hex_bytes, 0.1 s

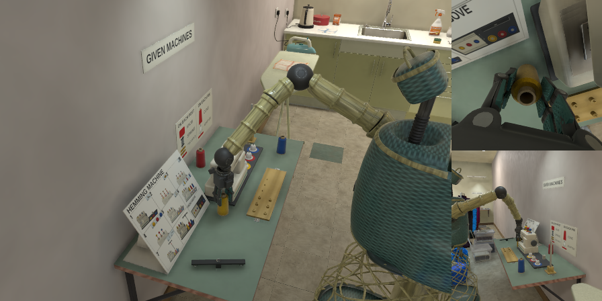R 6 1102 1320, 0 100 0, 83 0 55, 48. Base. Camera 1933, 1 54 84, 100 -2 0

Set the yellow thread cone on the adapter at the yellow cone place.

7E38187378007FF7B59F8800800800
